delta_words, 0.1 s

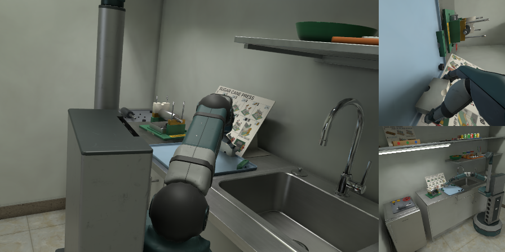R 229 417 1350, 59 74 32, -48 0 88, 86, tips 15 -1 125, 22 100 125, 4 100 126. Base. Camera 1371, 3 25 97, 99 -12 0

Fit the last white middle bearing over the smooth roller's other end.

R up 2 tipaway 0 close 15t502543497i499468501m500484500 B500500500
